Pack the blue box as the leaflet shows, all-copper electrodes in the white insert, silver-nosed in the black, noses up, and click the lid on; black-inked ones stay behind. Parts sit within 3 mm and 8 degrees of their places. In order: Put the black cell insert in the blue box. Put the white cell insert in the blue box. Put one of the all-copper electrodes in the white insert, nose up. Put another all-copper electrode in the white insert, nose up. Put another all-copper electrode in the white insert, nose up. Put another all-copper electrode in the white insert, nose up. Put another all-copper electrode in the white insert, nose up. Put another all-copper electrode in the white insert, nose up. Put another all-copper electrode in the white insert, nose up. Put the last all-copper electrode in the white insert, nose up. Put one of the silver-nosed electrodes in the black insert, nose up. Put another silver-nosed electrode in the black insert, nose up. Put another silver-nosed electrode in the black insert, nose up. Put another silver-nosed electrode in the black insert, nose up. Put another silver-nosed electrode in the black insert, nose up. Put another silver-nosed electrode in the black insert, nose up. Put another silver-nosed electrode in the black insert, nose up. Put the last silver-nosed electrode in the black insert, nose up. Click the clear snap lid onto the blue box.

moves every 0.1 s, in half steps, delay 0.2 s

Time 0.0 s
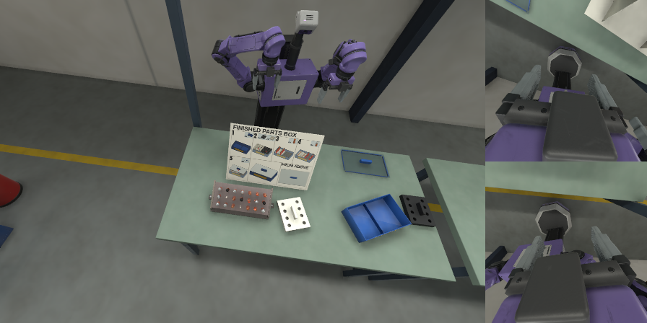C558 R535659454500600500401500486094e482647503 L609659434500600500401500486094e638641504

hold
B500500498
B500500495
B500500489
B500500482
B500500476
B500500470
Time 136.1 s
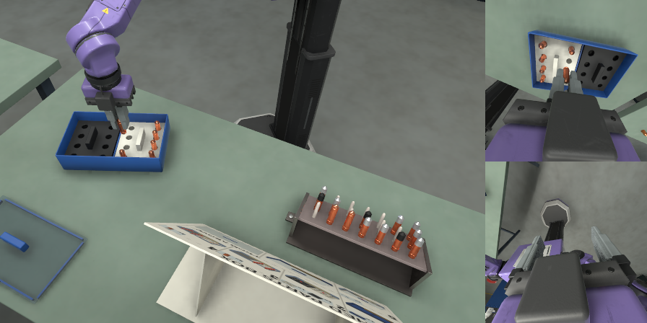C553 R440543566500600500472500596094e482531626 L429661394500600500400500500013e472570456

L498512502
hold
hold
hold
L502510500
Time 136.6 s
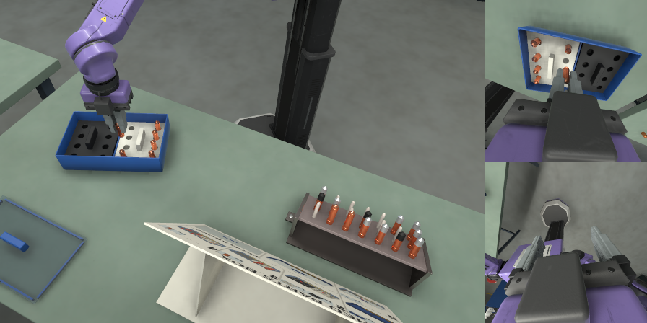C553 R440543566500600500472500596094e482531626 L428663394500600500400500499013e472572456

L502522500
L502540500502500500500
L502550500
L502552500
L500548500
L500540500
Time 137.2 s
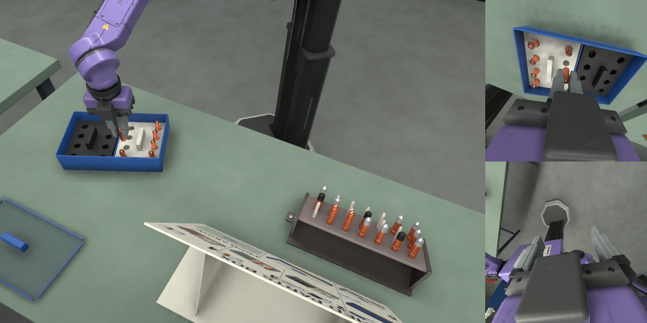C553 R440543567500600500472500596094e482531626 L429670394500600501400500499013e471576454

L500536500
L500530500
L500526500
hold
hold
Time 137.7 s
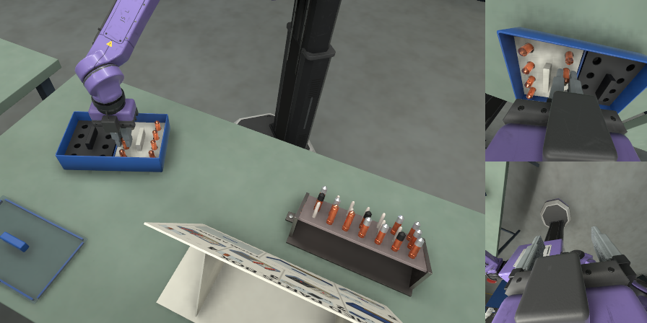C553 R440543567500600500472500596094e482531626 L429678394500600501400500499013e471581452

hold
hold
hold
L500504500500500500514
L500504500500500500505
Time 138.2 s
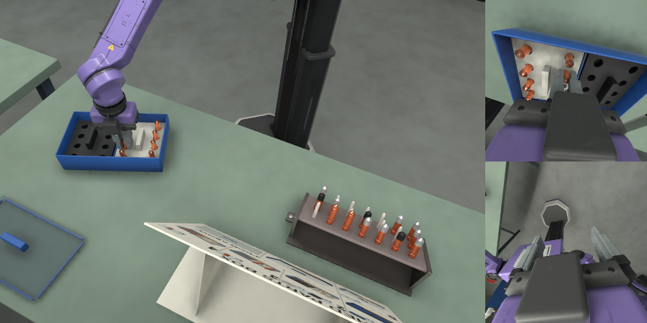C553 R440543567500600500472500596094e482531626 L429679394500600501400500499017e471581452

hold
L500498500
L500490500
L500476500e498490508
L505452497
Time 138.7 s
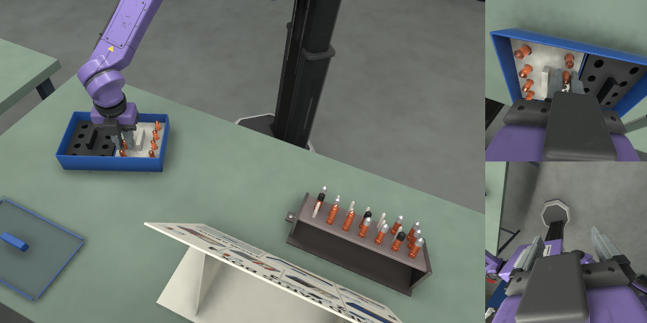C553 R440543566500600500472500596094e482531626 L429679394500600501400500499018e471581452

L513424495498502500500
L538410486496504501500
L570412473491506502500
L601426461489508502500e514426530
L619440453487510503500e517432526
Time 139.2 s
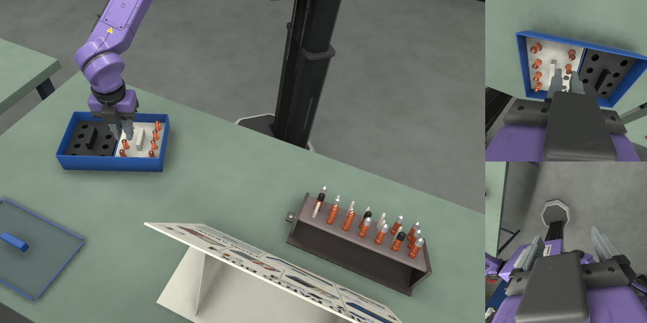C553 R440543566500600500472500596094e482531625 L433666392499600498400499501018e472571456

L628452449485512503500e516444518
L633460448485514503500
L635464449484514500500
L635466449484512500500
L635470449483512502500e528456478
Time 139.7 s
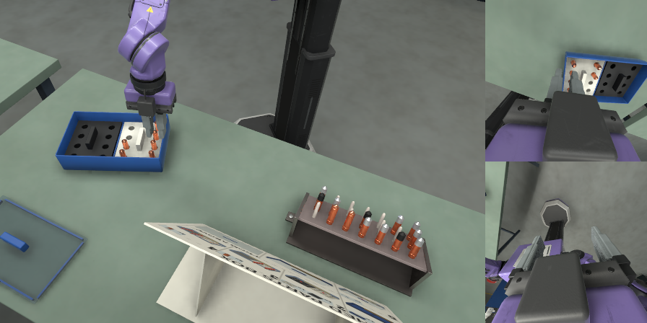C553 R440543566500600500472500596094e482531626 L461654381496599487401497511018e476558459

L637474447483512502500e530458468
L635476447483514502500e534460460
L637478447483512502500e540462450
L637480447483512502504e546462443
L637484447483512502500e551466436
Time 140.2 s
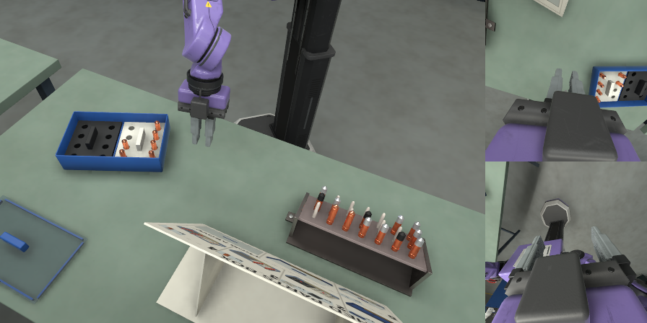C553 R440543566500600500472500596094e482531626 L486649371492597477402496519018e483548452

L635486447483514502497e559468429
L635490447483514502500e564474424
L637494449483514502500e571478422
L637496447483514502500e576486419
L637500449483512502500e582492420
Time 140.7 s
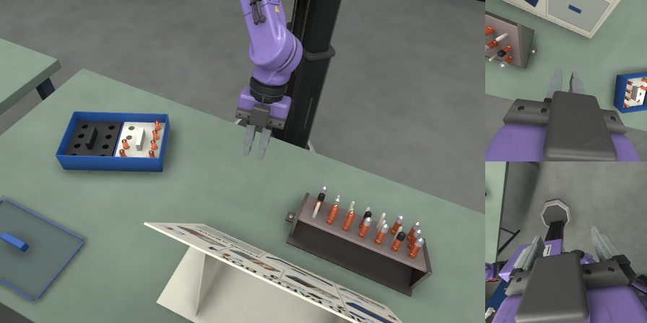C553 R440543567500600500472500596094e482531626 L514647360487594467404497529019e495542438

L637502447483512502500e586502421
L631506448483512502500e587510423
L623512448483512502505e587520425
L603520452485510501500
L578530456489508502497
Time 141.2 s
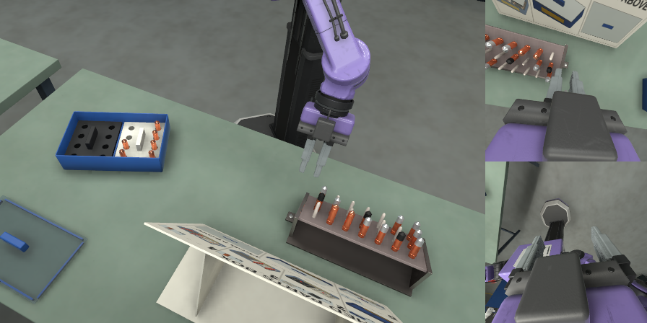C553 R440543566500600500472500596094e482531626 L542647350482589458407499537024e513542421

L549532464494506501500
L525528473
L508520483
L500514492498500500500
L499508496
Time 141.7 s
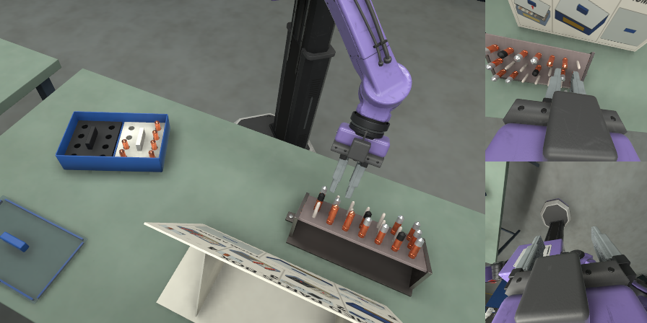C553 R440543566500600500472500596094e482531626 L553653343479587455409500542021e523548412

hold
hold
hold
L497510493
L495520487
L492534480
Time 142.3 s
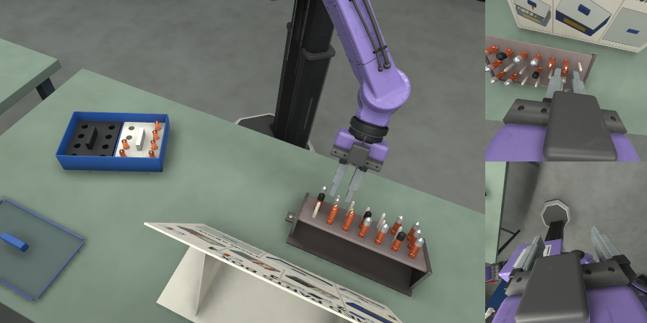C553 R440543566500600500472500596094e482531626 L552654342479587455409500542021e523549412

L491540475
L492540480
L491530484
L496518491
hold
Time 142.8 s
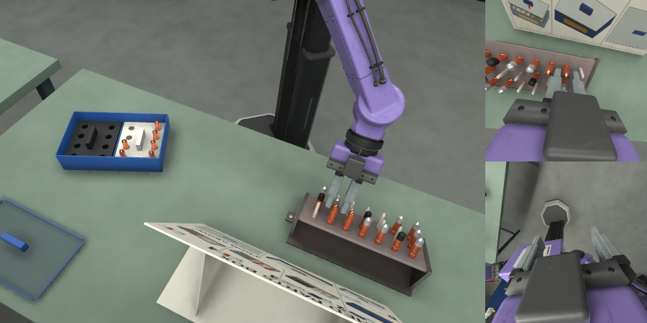C553 R440543566500600500472500596094e482531626 L551662338479587455409500541021e525554408

hold
L500500500500500500479
hold
hold
hold
